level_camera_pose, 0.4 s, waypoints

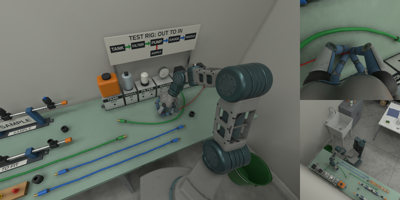R 66 611 468, -34 94 -6, -78 -24 57, 8, tips 0 -17 156, 11 0 153, 0 10 153, -18 0 156. Base. Head -4 47. Camera 635, 0 73 68, 100 0 0
R517653367466594494422476557008t500500500i500500500m500500500r500500500 B500500500 E500500

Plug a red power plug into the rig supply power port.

R499652368466594493422476557008t500503499i503500501m500503501r505500498 E496497
